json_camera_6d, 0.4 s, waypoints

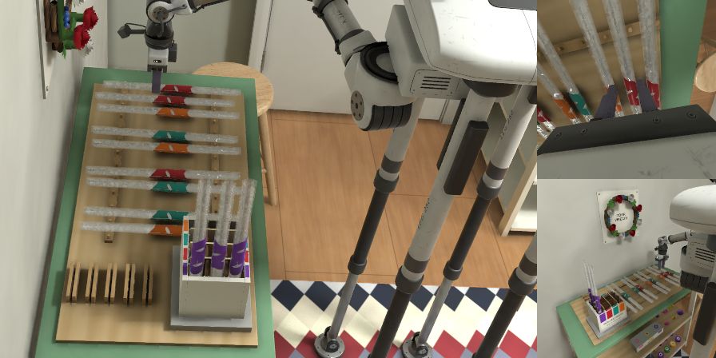R -279 -239 2062, -13 72 68, -7 -69 72, 34. Base. Camera 1366, 13 -71 -69
{"arm": {"position": [-0.279, -0.239, 2.062], "rotation": [-0.989, -0.053, -0.141, -0.066, -0.689, 0.722], "gripper": 0.034}, "base": [0.000, 0.000, 0.000]}

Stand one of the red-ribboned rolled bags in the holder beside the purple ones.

{"arm": {"position": [-0.289, -0.201, 2.103], "rotation": [-0.990, -0.052, -0.135, -0.061, -0.697, 0.714], "gripper": 0.034}, "base": [0.000, 0.000, 0.000]}
